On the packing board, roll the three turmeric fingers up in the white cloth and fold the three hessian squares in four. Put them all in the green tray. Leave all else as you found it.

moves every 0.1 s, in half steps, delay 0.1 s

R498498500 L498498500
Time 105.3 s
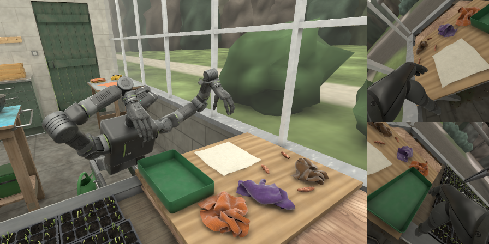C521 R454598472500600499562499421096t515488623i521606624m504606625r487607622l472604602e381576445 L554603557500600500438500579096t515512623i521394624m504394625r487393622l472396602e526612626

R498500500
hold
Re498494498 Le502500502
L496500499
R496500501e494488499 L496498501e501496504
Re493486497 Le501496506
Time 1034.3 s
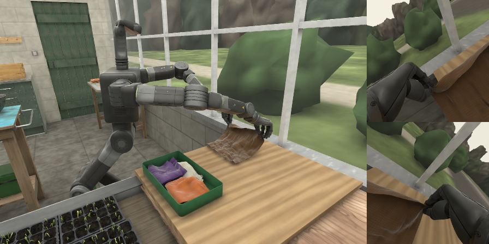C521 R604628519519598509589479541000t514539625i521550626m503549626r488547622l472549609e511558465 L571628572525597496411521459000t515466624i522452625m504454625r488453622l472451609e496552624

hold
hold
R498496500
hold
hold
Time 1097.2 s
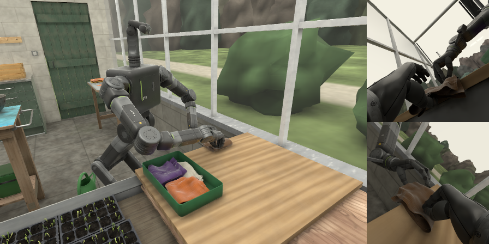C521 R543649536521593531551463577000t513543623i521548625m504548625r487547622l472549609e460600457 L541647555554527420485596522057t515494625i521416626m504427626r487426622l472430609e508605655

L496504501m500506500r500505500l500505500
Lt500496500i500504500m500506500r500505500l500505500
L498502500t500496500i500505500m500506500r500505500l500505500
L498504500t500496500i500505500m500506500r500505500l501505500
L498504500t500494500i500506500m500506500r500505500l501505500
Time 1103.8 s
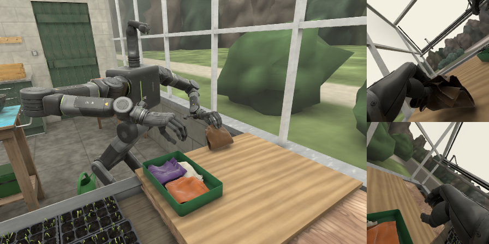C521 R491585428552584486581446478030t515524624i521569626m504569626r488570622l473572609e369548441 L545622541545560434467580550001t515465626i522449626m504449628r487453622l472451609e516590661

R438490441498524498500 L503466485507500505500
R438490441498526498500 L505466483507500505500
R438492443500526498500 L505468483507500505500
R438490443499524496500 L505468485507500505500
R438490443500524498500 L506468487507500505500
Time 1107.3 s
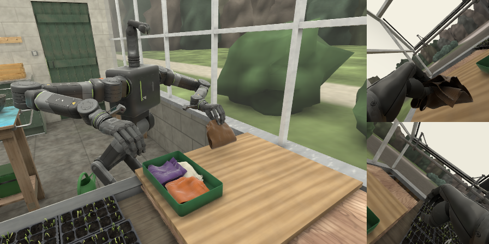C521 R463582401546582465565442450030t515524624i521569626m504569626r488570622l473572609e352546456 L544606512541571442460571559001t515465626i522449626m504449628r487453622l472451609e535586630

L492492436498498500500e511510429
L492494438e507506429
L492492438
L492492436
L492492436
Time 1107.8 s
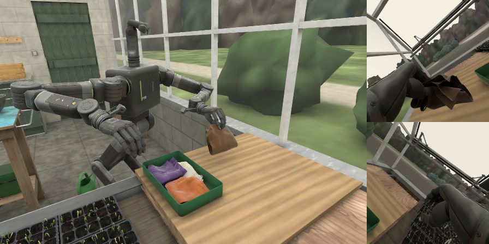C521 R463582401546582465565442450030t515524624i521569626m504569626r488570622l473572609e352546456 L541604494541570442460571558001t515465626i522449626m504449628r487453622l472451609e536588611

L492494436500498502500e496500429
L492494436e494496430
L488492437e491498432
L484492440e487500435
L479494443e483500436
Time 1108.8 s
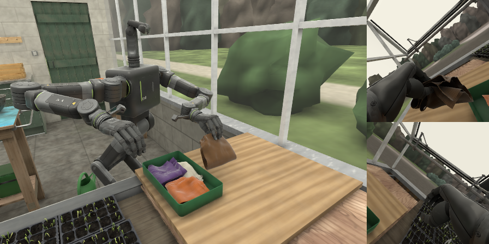C521 R463582401546582465565442450030t515524624i521569626m504569626r488570622l473572609e352546456 L530602462541571443458571557001t515465626i522449626m504449628r487453622l472451609e528589577

L457498459e469500445
L457498459e467496447
L457498457500498498500e463498448
L457498457e461498446
L457498457
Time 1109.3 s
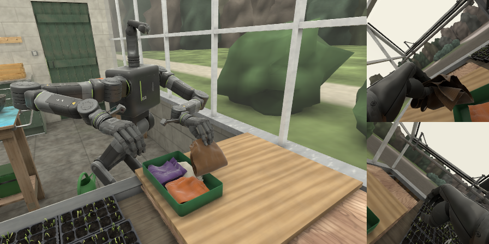C521 R463582401546582465565442450030t515524624i521569626m504569626r488570622l473572609e352546456 L518602449543571443457571556001t515465626i522449626m504449628r487453622l472451609e519589562

L459496457
L459498459
L459500459500498500500
L467504466e458492461
L482504481
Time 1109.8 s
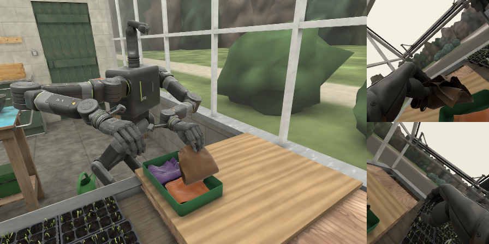C521 R463582401546582465565442450030t515524624i521569626m504569626r488570622l473572609e352546456 L507602437543571444457571556001t515465626i522449626m504449628r487453622l472451609e508588551

L495502495
L500500502
hold
hold
hold
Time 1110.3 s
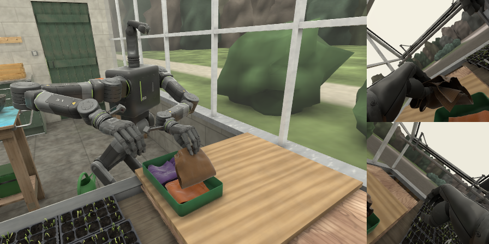C521 R463582401546582465565442450030t515524624i521569626m504569626r488570622l473572609e352546456 L505603436543571444457571556001t515465626i522449626m504449628r487453622l472451609e507588550

hold
hold
hold
hold
hold
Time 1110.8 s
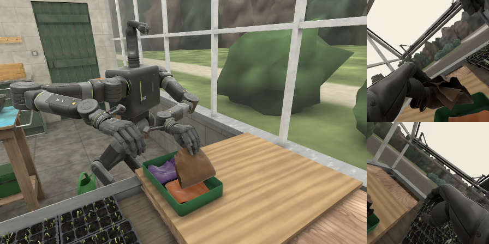C521 R463582401546582465565442450030t515524624i521569626m504569626r488570622l473572609e352546456 L505603436543571444457571556001t515465626i522449626m504449628r487453622l472451609e507588550

hold
hold
hold
hold
hold
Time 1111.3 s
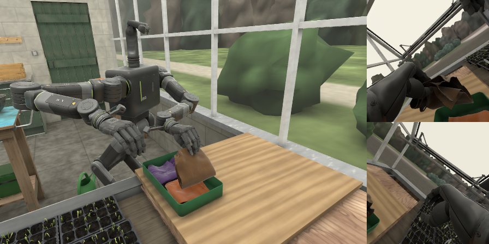C521 R463582401546582465565442450030t515524624i521569626m504569626r488570622l473572609e352546456 L505603436543571444457571556001t515465626i522449626m504449628r487453622l472451609e507588550

hold
hold
L501498504
L503498506 B500500499
L510498508500498500500 B501500496
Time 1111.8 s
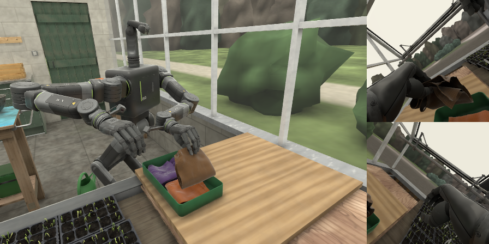C521 R463582401546582465565442450030t515524624i521569626m504569626r488570622l473572609e352546456 L505603436543571444457571556001t515465626i522449626m504449628r487453622l472451609e507588550

L514498511500496502500 B501499492
L517498515498496502500 B501499489
L522498518500494500500 B502499487
L527498523500494500500 B502498484
L531498524500492500500 B502498482
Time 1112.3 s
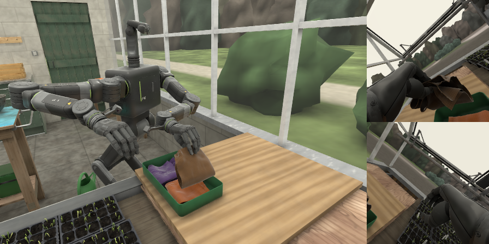C521 R456582399545582463562442447030t515524624i521569626m504569626r488570622l473572609e348546459 L506603436543571444456571556001t515465626i522449626m504449628r487453622l472451609e510589549

L532500526500492500500 B502498480
L532498528500492500500e517498515 B503498479
L537498532500490500500e520498517 B503498478
L536498530500490500500e517500515 B503498478
L536500530500492500500 B503498478
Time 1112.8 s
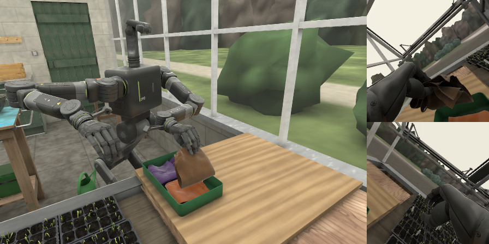C521 R444582396541582460558442443030t515524624i521569626m504569626r488570622l473572609e340546464 L505603436543571444456571556001t515465626i522449626m504449628r487453622l472451609e515590546

L534498528500492500500 B503498479
L532498526500492500500 B503498480
L529498525500492500500 B502498481
L527498521500492500500 B502499483
L524498520500494500500 B502499485
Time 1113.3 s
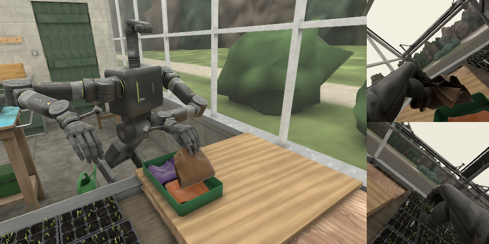C521 R432582394538582457553442438030t515524624i521569626m504569626r488570622l473572609e334546470 L505603436543571444456571556001t515465626i522449626m504449628r487453622l472451609e519591542

L520498517500496500500e511496506 B502499488
L514500511500496500500 B501499491
L509498506 B500499495
hold
L501498504
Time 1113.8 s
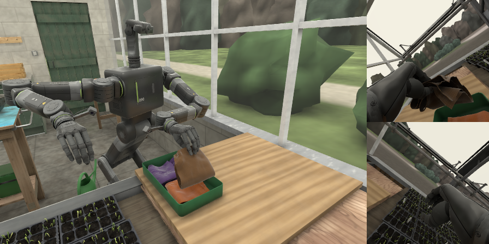C521 R427582393537582456552442437030t515524624i521569626m504569626r488570622l473572609e332546472 L505603435543571444457571556001t515465626i522449626m504449628r487453622l472451609e521591541

hold
L502500502
hold
hold
hold
hold
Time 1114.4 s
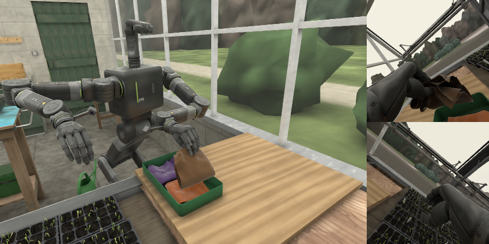C521 R428582393537582456552442437030t515524624i521569626m504569626r488570622l473572609e332546472 L505603436543571444457571556001t515465626i522449626m504449628r487453622l472451609e521591541

hold
hold
hold
L500502500500498500500
L500508500
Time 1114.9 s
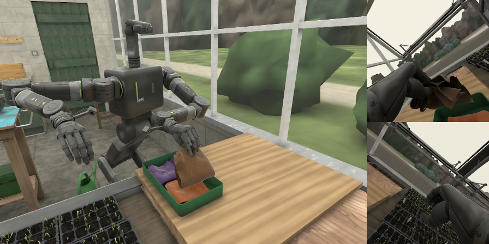C521 R428582393537582456552442437030t515524624i521569626m504569626r488570622l473572609e332546472 L505603435543571444456571556001t515465626i522449626m504449628r487453622l472451609e521591541

L496514499500496500500
L495518497500494500500
L495520497500492500500
L495520497500492500500
L496520499
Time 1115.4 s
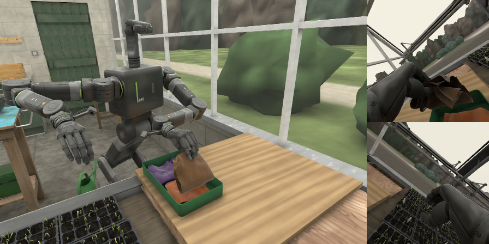C521 R428582393537582456552442437030t515524624i521569626m504569626r488570622l473572609e332546472 L503608434546571447453571553001t515465626i522449626m504449628r487453622l472451609e516594539

L498520500500498500500
L497520505
L497520507
L498516511
L494514513
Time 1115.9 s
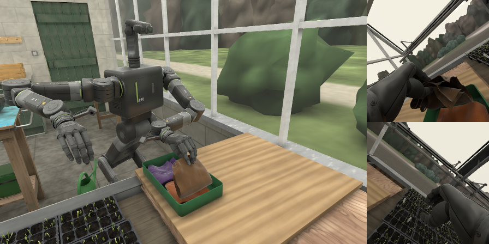C521 R428582393537582456552442437030t515524624i521569626m504569626r488570622l473572609e332546472 L502614436547571447453571553001t515465626i522449626m504449628r487453622l472451609e514597540

L493514516498500498500e498504502
L491512518
L491510518
L493512518
L493512516
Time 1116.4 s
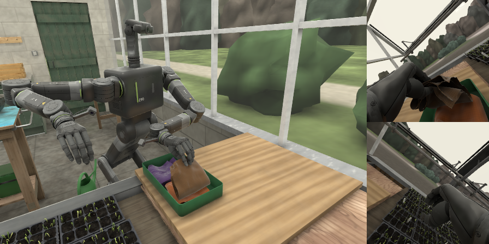C521 R427582393537582456552442437030t515524624i521569626m504569626r488570622l473572609e332546472 L500618440548570446454572552001t515465626i522449626m504449628r487453622l472451609e515599542

L493514516
L493514516498500498500
L492514514e489520508
L492514514e486526511
L493516516e488524511
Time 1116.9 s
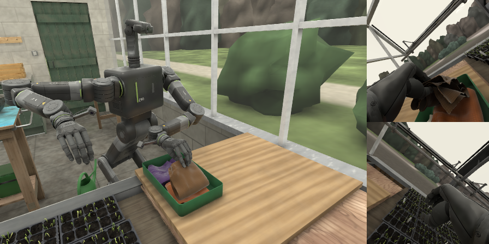C521 R428582393537582456552442437030t515524624i521569626m504569626r488570622l473572609e332546472 L497622443548569446454572552001t515465626i522449626m504449628r487453622l472451609e513604545

L495514515e491516508
L494514513
L496512511498500498500
L497508507e489516506
Le489512504
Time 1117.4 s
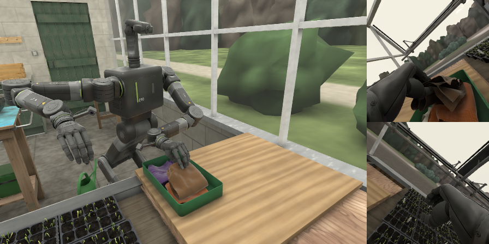C521 R427582393537582456552442437030t515524624i521569626m504569626r488570622l473572609e332546472 L495625446549568445455573551001t515465626i522449626m504449628r487453622l472451609e512608547

L500500502
L502498502
hold
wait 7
L500502502
L499504504
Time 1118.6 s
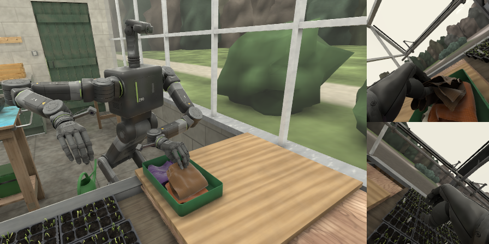C521 R427582393537582456552442437030t515524624i521569626m504569626r488570622l473572609e332546472 L495626447549568445455573551001t515465626i522449626m504449628r487453622l472451609e511609548

L497506505
L495506505
L495508505
L495508507500498500500e487514505
L495508507e483518507
